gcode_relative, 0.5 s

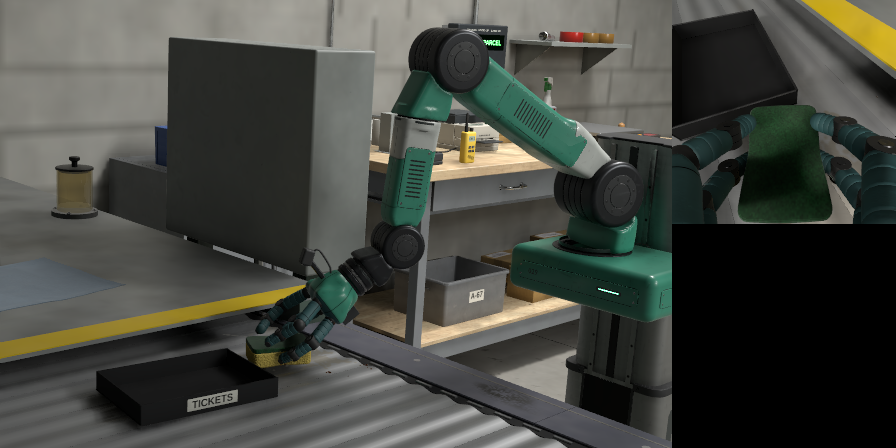R 614 -208 44, 70 -34 -62, -44 -90 0, 45, tips 18 -31 147, 18 30 147, -18 31 146, -18 -31 146. Camera 1582 950 552, -67 -71 -20, -73 68 5

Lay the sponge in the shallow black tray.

G91 G1 X49.5 Y1.7 Z85.6 A-0.6 B-0.7 C0.5 S45.8
M100 (middle) 0.0 -0.6 1.0
